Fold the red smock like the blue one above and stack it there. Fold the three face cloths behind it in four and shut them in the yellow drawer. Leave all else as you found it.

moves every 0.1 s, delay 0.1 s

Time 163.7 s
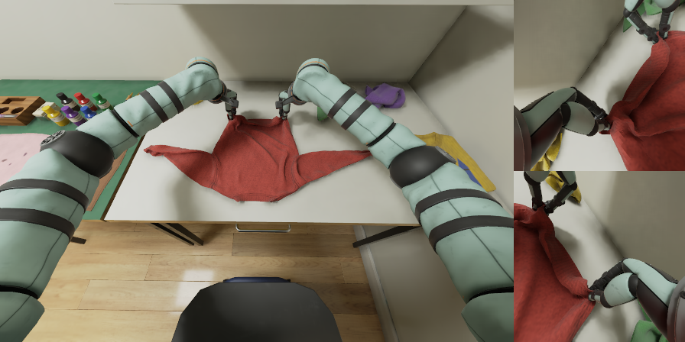C558 R523601371500600500477500597000t513532604i518541605m503538605e577568292 L477601372500600500472500404000t513468605i518457606m503461605e420560295 E500541

R511499499500511500500 L487500499500490501500
R510501499500511500500 L489502499500490501500
R509503499500511499500 L491503499500491500500
R507505499500508499500 L493505499500494500500
R505507499 L495507499500497500500
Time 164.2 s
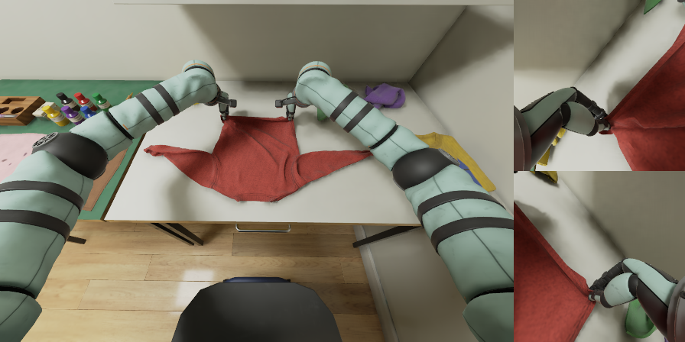C558 R529602371500600500497500600000t513532604i518541605m503538605e578568291 L471602372500600500489500401000t513468605i518457606m503461605e417560294 E500541

R503508499500501500500 L498507500
R502507499 L499506500
R501504499 L500503499
hold
hold
